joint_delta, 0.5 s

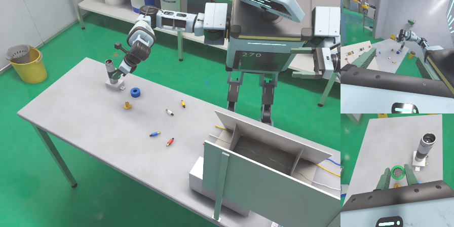R joints 90 100 -57 111 -127 102 100, 345 -694 186, -4 -69 -72, -100 6 0, 38. L joints 83 32 -19 118 -68 65 -10, 430 70 381, -1 -100 -7, -99 0 14, 110. Torso joints 379. Camera 1354 -200 1073, -66 -16 -74, -17 98 -6

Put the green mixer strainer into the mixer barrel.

R548662455560559458475495 L500500499499499500500500
